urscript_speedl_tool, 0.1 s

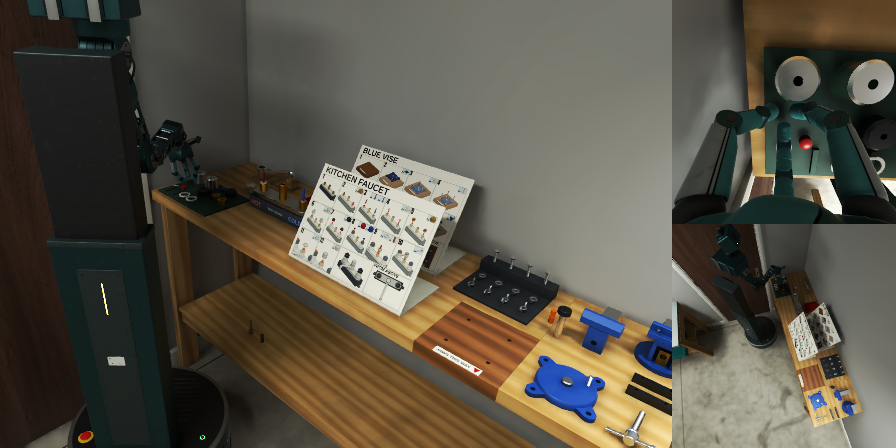R -538 753 1830, 15 97 18, 35 12 -93, 17, tips 0 -16 153, 14 8 153, -15 9 154. Base. Camera 791, 2 45 89, 100 -5 0

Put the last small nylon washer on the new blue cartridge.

speedl(in_tool([-0.011, 0.004, -0.013, -0.07, -0.17, -0.04]), a=5)
rq_move(227)
set_thumb([0.000, -0.010, 0.000])
set_index([0.000, 0.000, 0.000])
set_middle([0.000, 0.000, 0.000])
set_base([0.000, 0.000, 0.00])
